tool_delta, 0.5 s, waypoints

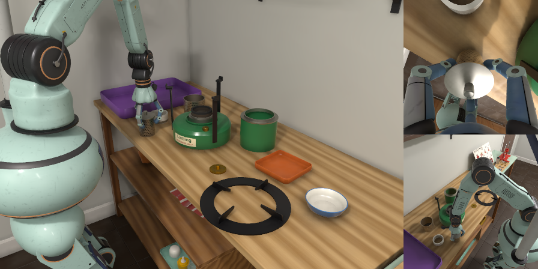R -229 538 1217, 0 100 1, 67 0 -74, 60, tips 0 -39 146, 31 18 146, -34 19 146. Base. Camera 593, -1 44 90, 100 1 0

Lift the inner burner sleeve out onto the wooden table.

R500500501500500500529t500484500i516509500m487507500 B500500500
